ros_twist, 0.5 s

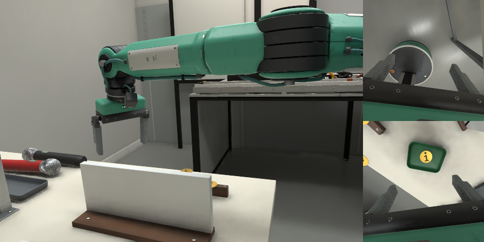R 585 -723 116, -1 -17 -99, 100 -3 0, 110. L 494 -83 196, 0 0 -100, 0 -100 0, 110. Base. Camera 861 -97 322, -58 -78 -23, -79 61 -6

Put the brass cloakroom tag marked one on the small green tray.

right_twist: {linear: {x: -0.002, y: 0.000, z: 0.003}, angular: {x: 0.00, y: 0.00, z: 0.00}}
right_gripper: {position: 0.109}
left_twist: {linear: {x: 0.000, y: 0.000, z: 0.000}, angular: {x: 0.00, y: 0.00, z: 0.00}}
left_gripper: {position: 0.110}
cmd_vel: {linear: {x: 0.000, y: 0.000}, angular: {z: 0.000}}
